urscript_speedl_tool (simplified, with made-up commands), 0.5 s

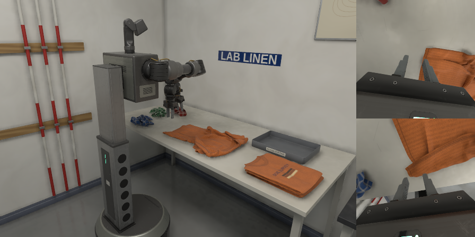R -56 594 1792, 0 100 0, 70 0 -72, 37. L 21 594 1998, 23 96 16, 73 -6 -68, 38. Base. Camera 736, 0 32 95, 100 -1 0

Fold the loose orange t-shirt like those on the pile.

right: speedl(in_tool([-0.039, -0.055, 0.072, -0.01, 0.00, 0.04]), a=5)
right: rq_move(168)
left: speedl(in_tool([-0.019, 0.092, 0.075, 0.05, 0.06, 0.16]), a=5)
left: rq_move(168)
set_base([0.000, 0.000, 0.000])
